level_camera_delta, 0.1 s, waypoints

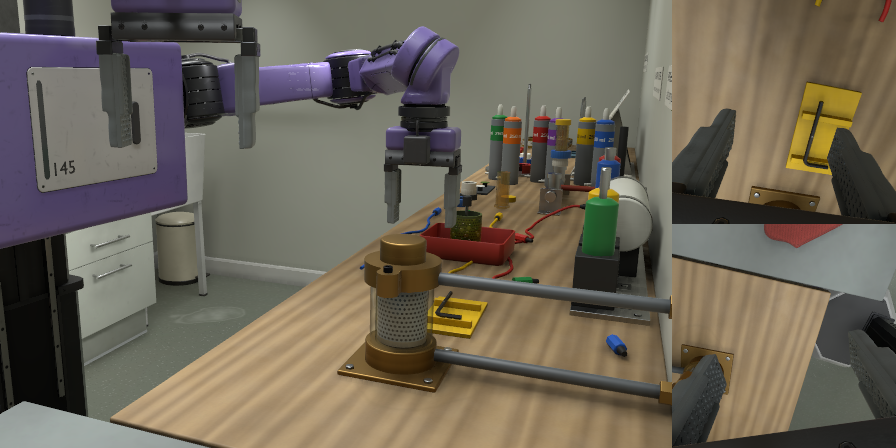R -126 50 562, 0 100 0, -100 -1 -1, 94. L 121 197 923, 1 100 0, 93 -1 -36, 71. Base. Camera 323, 0 22 98, 100 0 0

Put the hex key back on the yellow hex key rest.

R499500500500500500500 L437418527501500501523 B500500500
